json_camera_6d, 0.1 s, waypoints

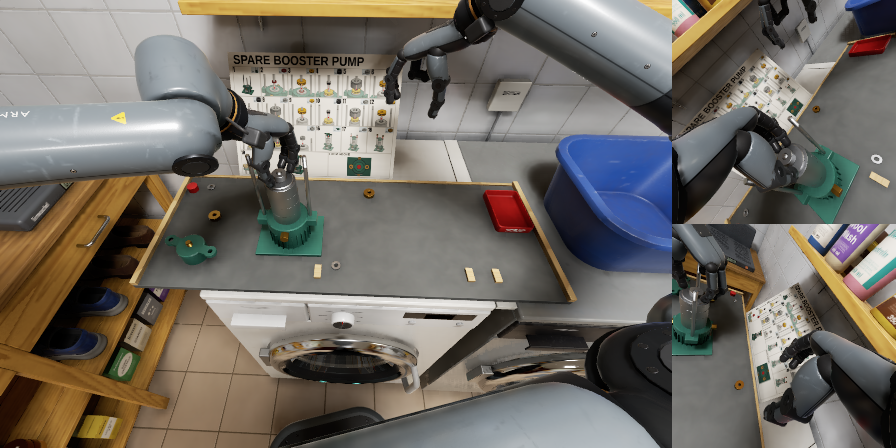R 139 -222 522, 1 62 78, -74 -53 43, 67, tips 16 5 124, 27 88 125, 6 89 125, -13 41 67. L -102 -92 508, 1 63 77, -47 69 -55, 31, tips 17 -23 123, 26 -71 124, 6 -71 124, -13 -41 66. Base. Head -12 52. Camera 547, 0 -62 -78
{"right": {"position": [0.139, -0.222, 0.522], "rotation": [-0.676, 0.580, -0.455, -0.737, -0.525, 0.426], "gripper": 0.067, "thumb": [0.016, 0.005, 0.124], "index": [0.027, 0.088, 0.125], "middle": [0.006, 0.089, 0.125], "ring": [-0.013, 0.041, 0.067]}, "left": {"position": [-0.102, -0.092, 0.508], "rotation": [0.882, 0.360, -0.303, -0.471, 0.686, -0.554], "gripper": 0.031, "thumb": [0.017, -0.023, 0.123], "index": [0.026, -0.071, 0.124], "middle": [0.006, -0.071, 0.124], "ring": [-0.013, -0.041, 0.066]}, "base": [0.000, 0.000, 0.000], "head": [-0.210, 0.900]}

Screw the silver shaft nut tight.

{"right": {"position": [0.140, -0.222, 0.523], "rotation": [-0.678, 0.580, -0.452, -0.735, -0.526, 0.428], "gripper": 0.068, "thumb": [0.017, 0.004, 0.124], "index": [0.028, 0.089, 0.125], "middle": [0.006, 0.089, 0.125], "ring": [-0.013, 0.040, 0.066]}, "left": {"position": [-0.101, -0.092, 0.509], "rotation": [0.998, -0.054, 0.041, 0.068, 0.776, -0.627], "gripper": 0.031, "thumb": [0.017, -0.023, 0.123], "index": [0.025, -0.070, 0.124], "middle": [0.006, -0.072, 0.124], "ring": [-0.013, -0.041, 0.067]}, "base": [0.000, 0.000, 0.000], "head": [-0.222, 0.895]}
